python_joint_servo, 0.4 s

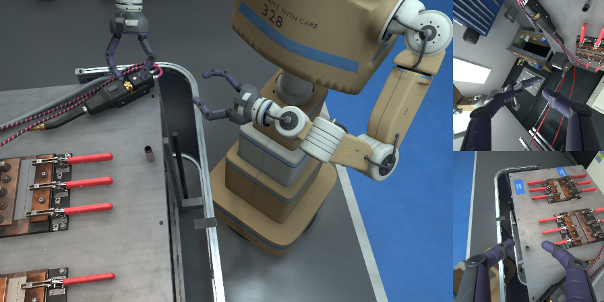R joints -19 147 11 130 -11 2 -135, 428 -257 383, 51 32 -80, 52 -85 0, 45, tips 0 -32 146, 0 30 147. L joints 42 11 -29 109 -66 -7 0, 366 -78 403, 7 -98 -18, 84 16 -51, 45, tips 0 32 146, 0 -30 147. Torso joints 592. Camera 823 324 1163, -41 -29 -87, -60 80 2
right.servo_j([-0.329, 2.558, 0.188, 2.266, -0.196, 0.041, -2.358])
right.gripper.move(0.045)
right.move_thumb(0.000, -0.032, 0.146)
right.move_index(0.000, 0.030, 0.147)
left.servo_j([0.729, 0.198, -0.501, 1.907, -1.147, -0.127, 0.002])
left.gripper.move(0.045)
left.move_thumb(0.000, 0.032, 0.146)
left.move_index(0.000, -0.030, 0.147)
torso.move(0.592)

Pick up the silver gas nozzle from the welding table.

right.servo_j([-0.327, 2.557, 0.187, 2.268, -0.195, 0.040, -2.358])
right.gripper.move(0.046)
right.move_index(0.000, 0.031, 0.147)
left.servo_j([0.970, 0.044, -0.654, 1.551, -1.102, -0.023, -0.425])
left.move_index(0.000, -0.031, 0.147)
